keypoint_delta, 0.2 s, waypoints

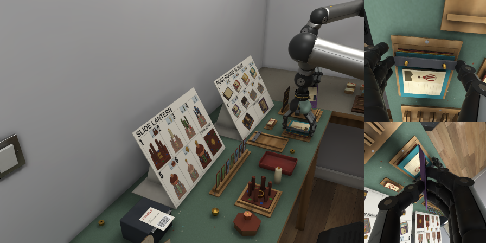R 565 578 1398, -3 87 -49, 43 -43 -79, 0, tips 0 -9 145, 23 8 147, 0 7 147, -23 6 147. L 490 742 1271, 1 100 -2, -86 2 51, 96, tips 0 58 147, 23 -64 147, 0 -56 148, -23 -64 147. Base. Camera 785, -2 47 88, 100 5 0

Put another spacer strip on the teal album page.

R500500500t500504498i500499500m500495498r500497499 L498508499516501494491499509t500495501i500500500m500506501r500500500 B500500500
